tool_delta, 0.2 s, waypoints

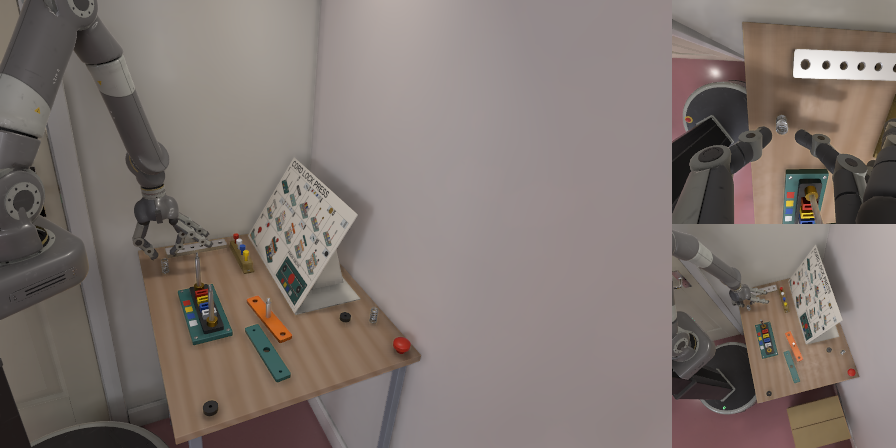R -439 688 1081, 5 100 2, 89 -5 44, 30, tips 0 -28 176, 30 125 157, 0 25 178, -30 123 159. Base. Camera 1543, 4 46 89, 100 -9 0

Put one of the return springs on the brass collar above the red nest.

R499499523500500500501t500499500i500500500m500500500r500502498 B500500500
